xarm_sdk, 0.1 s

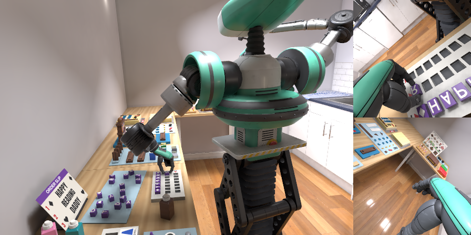R 414 -241 526, 0 0 -100, 100 0 0, 96, tips 15 -12 123, 21 106 124, 4 106 125, -13 107 122, -28 104 102. L 346 265 37, 0 0 -100, 25 97 0, 10, tips 15 -29 124, 15 -65 125, 6 -43 70, -10 -41 62, -22 -40 56. Base. Camera -696 509 606, 93 -28 -25, -30 -95 -5
right.set_servo_cartesian([413.8, -241.0, 526.0, -179.9, 0.0, 90.0])
right.set_gripper_position(850)
right.move_thumb(14.9, -12.0, 123.1)
right.move_index(21.1, 105.6, 124.2)
right.move_middle(3.9, 106.3, 125.3)
right.move_ring(-12.6, 106.7, 121.6)
right.move_little(-28.2, 104.3, 102.2)
left.set_servo_cartesian([346.2, 264.9, 37.4, -179.9, 0.2, 165.6])
left.set_gripper_position(90)
left.move_thumb(14.9, -28.9, 124.4)
left.move_index(15.4, -64.8, 124.9)
left.move_middle(6.2, -43.3, 69.8)
left.move_ring(-9.6, -41.1, 62.0)
left.move_little(-21.7, -39.7, 56.3)
base.move(0.0, 0.0, 0.0)

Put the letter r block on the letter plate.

right.set_servo_cartesian([413.2, -241.1, 526.0, -179.9, 0.0, 90.0])
left.set_servo_cartesian([346.3, 264.9, 41.1, -179.9, 0.3, 165.6])
left.set_gripper_position(0)
left.move_thumb(14.9, -30.9, 124.4)
left.move_index(15.5, -62.6, 124.5)
left.move_middle(6.3, -43.4, 70.2)
left.move_ring(-9.7, -41.0, 62.1)
left.move_little(-21.5, -39.7, 56.2)
base.move(-0.1, 0.0, 0.0)
